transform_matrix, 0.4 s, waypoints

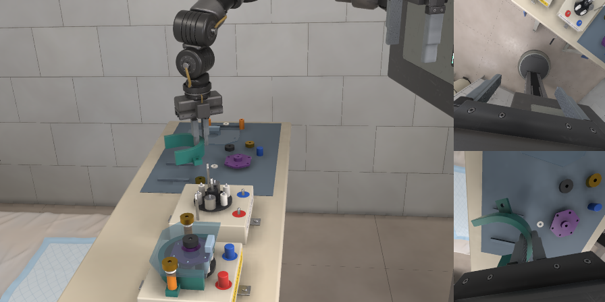R 553 -314 77, 0 0 -100, -99 -16 0, 12. L 256 142 403, 0 0 -100, 0 -100 0, 110. Base. Camera 684 932 623, -14 -90 -42, -98 18 -4
right matrix: 0.163 -0.987 0.001 0.553 -0.987 -0.163 -0.001 -0.314 0.001 -0.001 -1.000 0.077; gripper: 0.012
left matrix: 1.000 0.000 -0.001 0.256 0.000 -1.000 0.000 0.142 -0.001 0.000 -1.000 0.403; gripper: 0.110
base: 0.000 0.000 0.000

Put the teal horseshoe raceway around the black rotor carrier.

right matrix: 0.574 -0.819 0.005 0.561 -0.819 -0.574 -0.005 -0.279 0.007 -0.001 -1.000 0.106; gripper: 0.000
left matrix: 1.000 0.000 0.000 0.256 0.000 -1.000 0.000 0.142 0.000 0.000 -1.000 0.403
